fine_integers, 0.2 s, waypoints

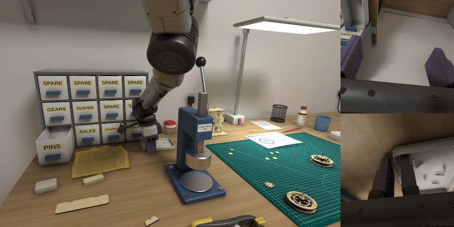R 529 -413 18, -1 -13 -99, 100 -3 0, 14. L 496 84 397, 0 0 -100, 0 100 0, 94. Base. Camera -130 -267 351, 91 -31 -27, -31 -95 3
52872,-41296,1838,21872,21217,-1506,1359,49609,8411,39707,-16,31408,10,9400,0,0,0

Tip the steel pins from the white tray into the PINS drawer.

52875,-41331,1855,21836,21376,-1381,0,49607,8397,39704,-15,31408,4,9400,5,-20,-1
